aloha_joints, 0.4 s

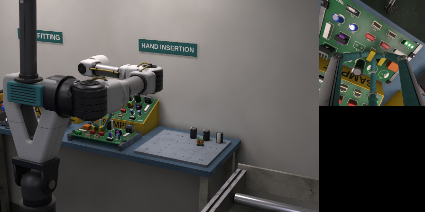R joints 93 5 -91 87 87 -90 -8, 589 127 852, 0 -1 -100, 1 100 -1, 7, tips 0 -14 198, 4 7 196, -4 7 197. Torso joints 282. Base. Camera -1133 -1052 1604, 85 43 -30, 46 -89 0
[1.621, 0.092, -1.581, 1.510, 1.525, -1.566, -0.143, 0.04, 0.000, -0.014, 0.198, 0.004, 0.007, 0.196, -0.004, 0.007, 0.197, 0.282, 0.000, 0.000, 0.000]

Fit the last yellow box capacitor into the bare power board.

[1.608, 0.092, -1.589, 1.507, 1.513, -1.556, -0.144, 0.16, 0.000, 0.012, 0.187, -0.021, -0.012, 0.182, 0.022, -0.014, 0.182, 0.282, 0.000, 0.000, 0.000]
